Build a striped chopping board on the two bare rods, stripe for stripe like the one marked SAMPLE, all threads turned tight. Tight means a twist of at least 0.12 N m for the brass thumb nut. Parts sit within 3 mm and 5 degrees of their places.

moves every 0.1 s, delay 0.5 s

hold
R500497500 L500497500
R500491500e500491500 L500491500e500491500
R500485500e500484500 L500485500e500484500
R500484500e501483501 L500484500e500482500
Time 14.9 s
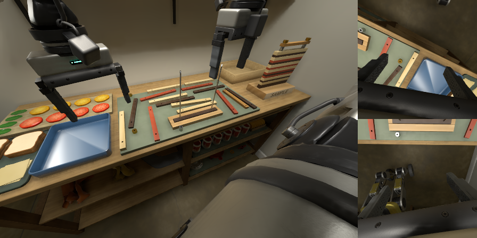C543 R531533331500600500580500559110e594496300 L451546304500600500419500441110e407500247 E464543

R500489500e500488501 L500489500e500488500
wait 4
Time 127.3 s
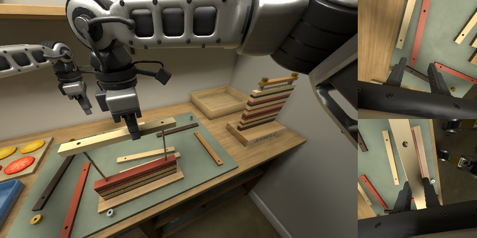C538 R469554302500600500539500408023e541500294 L402571352500600500549500413043e392516281 E500538

hold
R500507500
R500517500
R500531500
R500541500
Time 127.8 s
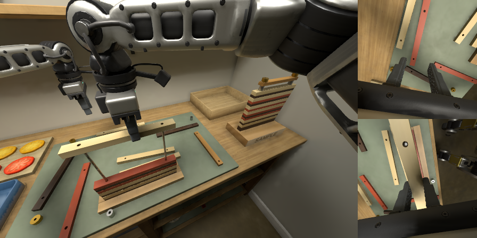C538 R469556302500600500539500408023e541500294 L402571352500600500549500413043e392516281 E500538

R500547500
R500549500
R500546499
R500540500
R500529500e496511502
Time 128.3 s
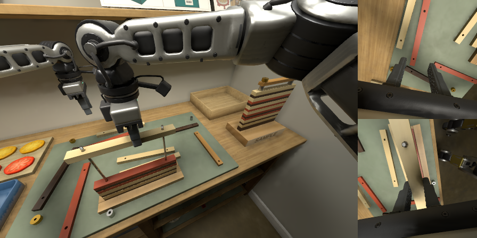C538 R469563302500600500539500408023e541504296 L402571352500600500549500413043e392516281 E500538

R500518500500500500517
R500508500
hold
hold
hold
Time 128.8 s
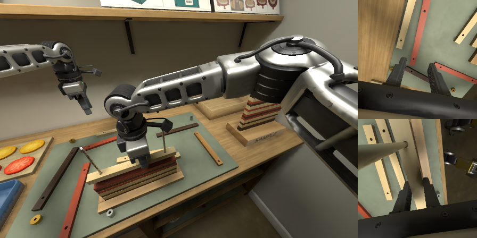C538 R469588302500600500539500408023e539516299 L402571352500600500549500413043e392516281 E500538

hold
R500491500 L500508500
R500481500 L499517500
R501468499 L498530499
R503457497500501500500 L498540499
R508451494500503500500 L498544499
R515453489500506500500 L499542499
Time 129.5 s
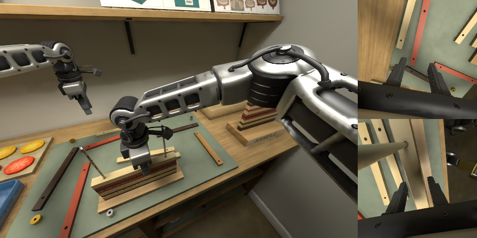C538 R469593302500600500539500408040e538517299 L402571352500600500549500413043e392516281 E500538

R526463484500508500500 L500533499
R537473481500510499503 L500521499500499500500
R545483483500511499500 L500510500
R550490487499511500500e549488489
R552493492499510500500
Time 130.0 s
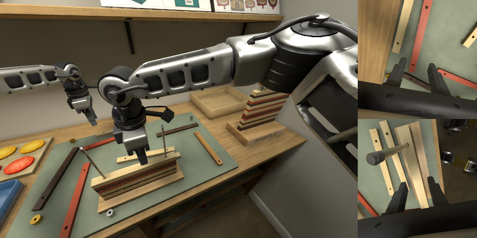C538 R472572300500600500536500407040e545505297 L401590352500600500549500413043e391525281 E500538

R553493496499509500500
R554493499500508499500
R554492502500507499500
R553492504499507499500
R553492504499506499500e547509471
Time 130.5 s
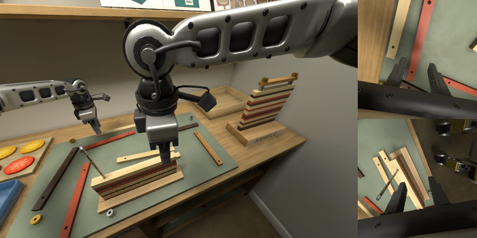C538 R491560292500600500519500402043e563498293 L401599352500600500550500413043e391528282 E500538

R553491505500506500500e544510467
R553490506500505500500
R553489506500505499500
R553489507500505499500
R553488507500506499500
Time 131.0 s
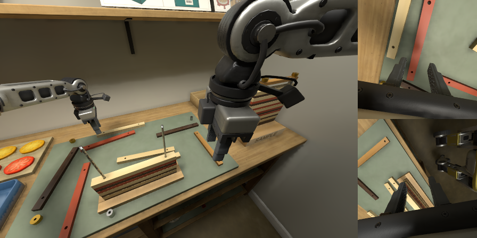C538 R520556292500600500504500400043e592500282 L401598352500600500550500413043e391528282 E500538

R552488507499506499500
R550488507499506499500
R547489506500506499500e513511475
R537492505500505499500
R524494504500504499500
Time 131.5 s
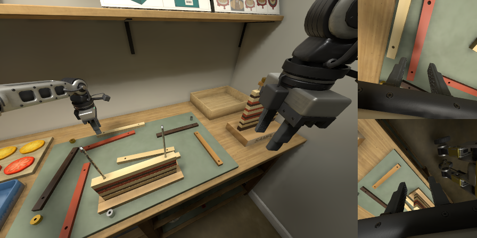C538 R549550294500600500494500400043e614508264 L401599352500600500550500413043e391528282 E500538

R512497502
hold
R500500500500500500500
hold
hold
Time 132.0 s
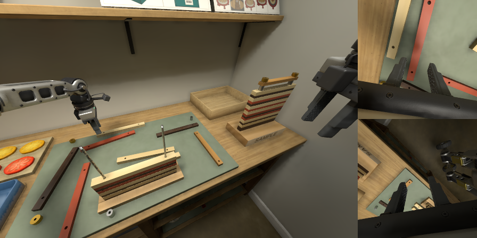C538 R574544297500600500483500401043e622516250 L401598352500600500550500413043e391528282 E500538

hold
L499509500500500500495
L498519500
L499529500
L500534500
L501534500
L501529500
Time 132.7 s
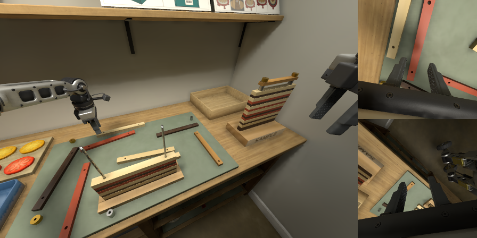C538 R577543298500600500481500402043e622516249 L401598352500600500550500413043e391528282 E500538

L500521500
L500514500
L500507500
hold
hold
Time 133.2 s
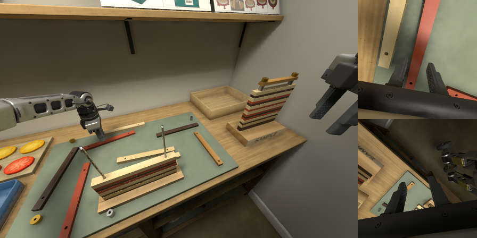C538 R577543298500600500481500402043e622516249 L401614352500600500550500413038e393535284 E500538

L500500500500500500462
hold
hold
hold
hold
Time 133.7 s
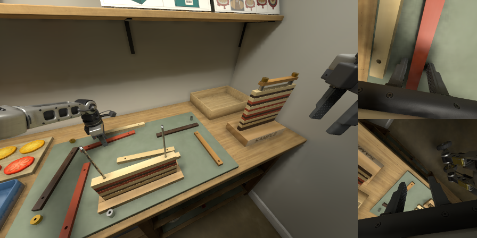C538 R577543298500600500481500402043e622516249 L401620352500600500550500413038e394539285 E500538

hold
L500491500
L501482500e497486498
L502476498500501500500
L505472495
L513469488500502500500
R500500500 L521466480
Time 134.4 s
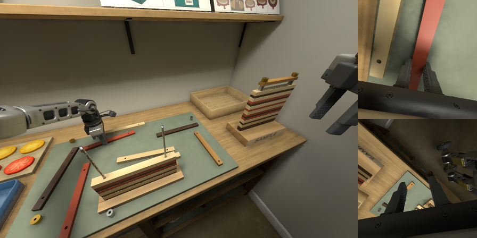C538 R577543298500600500481500402043e622516249 L401620352500600500550500413023e394539285 E500538

L525464475500502500500
L527464474499502500500
L527464474499502500500
L527462474499502500500
L527461474
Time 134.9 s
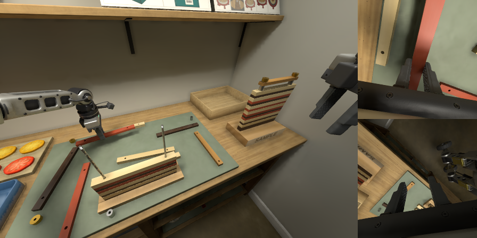C538 R577543298500600500481500402043e623516249 L406603347500600501548501412023e388528279 E500538

L526461474499501499500
L526461474499502499500e498483491
L526461474e501480493
L528462474500501500500e503483496
L529464474500501500500e504485498
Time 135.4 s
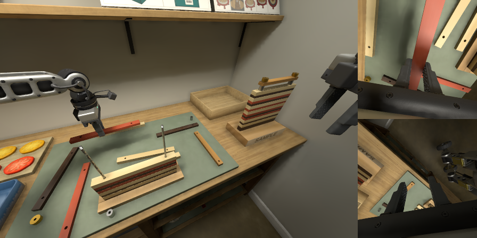C538 R577543298500600500481500402043e622516249 L420585334499600501545501411023e384520273 E500538

L530466472499501500500e506483499
L531469470499501500500e508482500
L533473469e510482501
L534477469500501499500e512481502
L532483471499502499500
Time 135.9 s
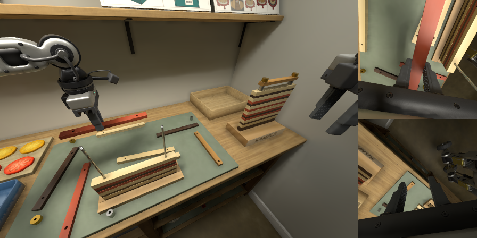C538 R577543298500600500481500402043e622516249 L434564319500600501543501410023e383511268 E500538

L528489476
L519499485500502500500
L509506493
L503506497
hold
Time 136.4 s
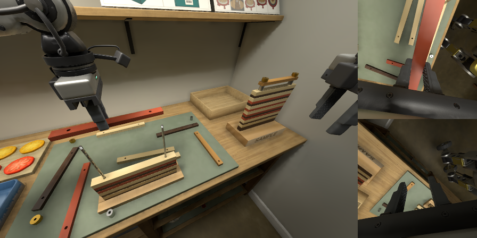C538 R577543298500600500481500402043e622517249 L452549303500600501541501409023e388501268 E500538

hold
hold
L499504500
L499508500
L500509500
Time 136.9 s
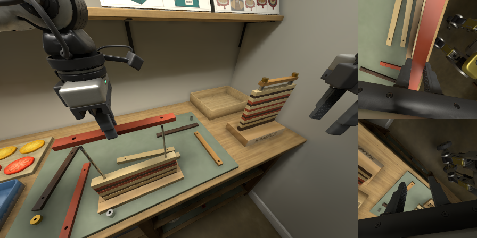C538 R577543298500600500481500402043e623516249 L459549297500600500539501408023e392498270 E500538

L500507501
L500506501
L500506500
L502505499
L503504499
L501503500
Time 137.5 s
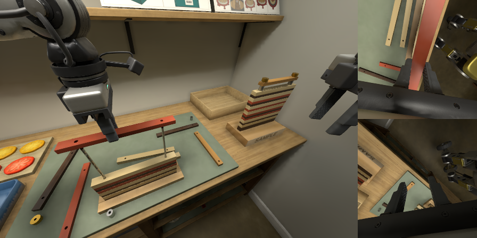C538 R577543298500600500481500402043e623516249 L459552297500600500539500408023e391499271 E500538

L498502501
L497502501
L497502500
L498503500
L501502500
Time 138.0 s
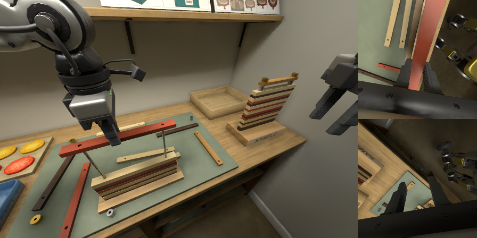C538 R577543298500600500481500402043e623516250 L459555297500600501539501408023e392500272 E500538

hold
L501500500
hold
hold
L500507500
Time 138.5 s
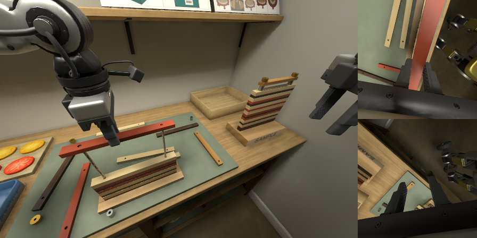C538 R577543298500600500481500402043e623516249 L458555297500600500539500408023e391501271 E500538

L500515500
L500526500e499508504
L500536500e499511506
L500543500e500514509
L500545500e501516510
L500541500
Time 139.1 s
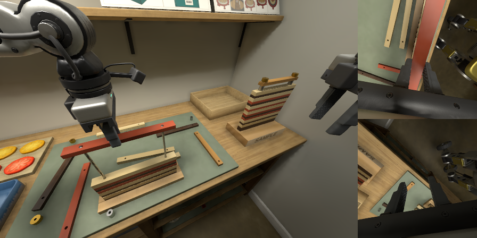C538 R577543298500600500481500402043e622516249 L459557297500600500539501408023e391501272 E500538

L500535500
L500525500
L500515499500500500517
L500507499
L500502500
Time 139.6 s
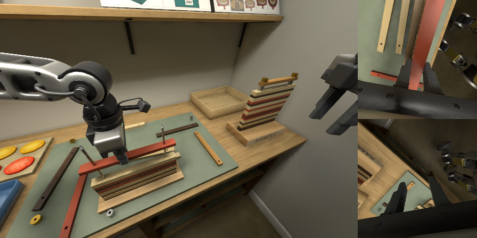C538 R577543298500600500481500402043e623516249 L459577297500600500539500408023e391508276 E500538

hold
hold
hold
L500491500
L499482501
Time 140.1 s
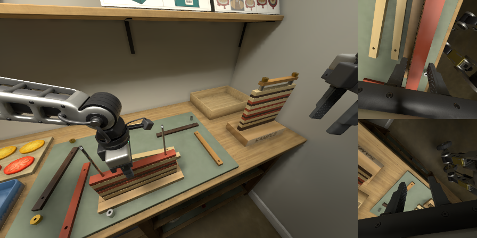C538 R577543298500600500481500402043e622516249 L459589297500600500539500408040e392513279 E500538

L496478507500499500500
L491480517500498500500
L483489529500497500500e494498493
L476499539500497500500e495503496
L471508543500497500500e495509499
L469513543500497500503e497510501
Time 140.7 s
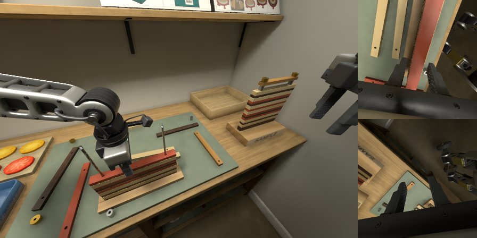C538 R577543298500600500481500402043e622516249 L458585297500600500539500408040e391512278 E500538

L466514540500497500500
L463513536500498500500
L457511529500498500500
L453509523501497500500
R500500500 L450507517501497501500
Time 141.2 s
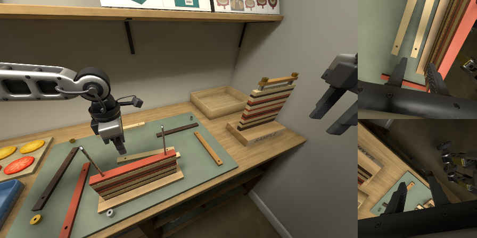C538 R577543298500600500481500402043e622516249 L448581314500600500543500410040e388513275 E500538

L448507513501497501500
L449508515500497500500
L451510519500498500500e499506500
L453512522500498500500e504505506
L455512525501498501500
